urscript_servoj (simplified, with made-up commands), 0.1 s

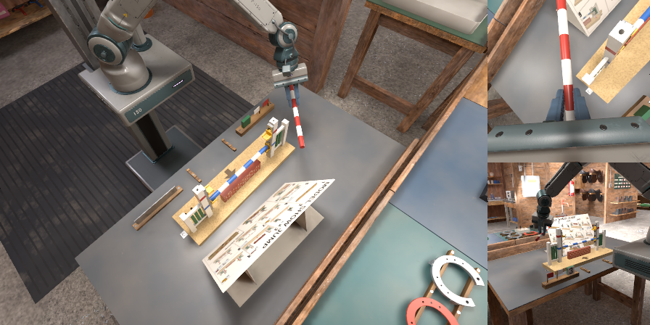R joints -37 42 2 91 -40 37 116, 614 321 1002, 44 -12 -89, -68 -70 -24, 14. Torso joints 609. Base. Camera 933 -243 1686, -36 34 -87, 73 69 -3
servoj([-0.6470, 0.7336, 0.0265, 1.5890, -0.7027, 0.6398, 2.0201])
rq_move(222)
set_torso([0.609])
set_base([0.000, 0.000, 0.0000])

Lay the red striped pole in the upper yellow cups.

servoj([-0.6245, 0.6406, -0.0018, 1.6663, -0.6850, 0.6832, 2.1045])
rq_move(255)
set_base([0.000, 0.000, 0.0002])
